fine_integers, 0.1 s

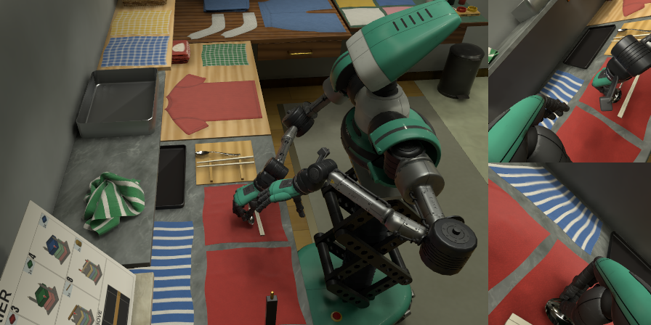R 457 50 45, -1 -1 -100, 100 8 -1, 0, tips 15 39 124, 21 51 126, 4 52 125, -12 47 121, -27 49 109. L 365 212 254, -2 0 -100, -90 44 2, 96, tips 15 12 123, 21 -106 124, 4 -106 125, -13 -107 122, -28 -104 102. Base. Camera 544 1078 1210, -6 -75 -66, -100 8 0
45698,5005,4503,-21300,-23084,153,0,1496,3901,12427,2079,5057,12570,392,5164,12537,-1240,4700,12144,-2714,4900,10942,36498,21212,25441,16511,-26510,-140,9600,1506,1199,12309,2111,-10567,12423,398,-10621,12529,-1254,-10689,12155,-2814,-10437,10222,0,0,0

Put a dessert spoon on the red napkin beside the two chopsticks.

45651,5675,3649,-21271,-23108,108,0,1668,5256,11937,2002,4235,12280,447,4825,12373,-1169,4621,12113,-2720,4893,10942,36297,20990,25414,16422,-26565,-157,9600,1503,1197,12309,2111,-10564,12424,398,-10618,12530,-1256,-10691,12154,-2814,-10436,10223,8,-10,0
